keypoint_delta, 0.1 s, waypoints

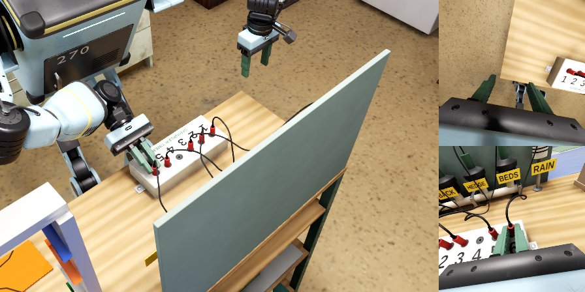R -130 910 703, 61 46 -65, -73 0 -69, 13. L 127 824 987, -1 100 -1, -72 -1 -69, 66. Camera 981, 3 76 65, 100 -4 0

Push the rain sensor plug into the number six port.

R500499500510500510489500491 L499500501502500498502500498
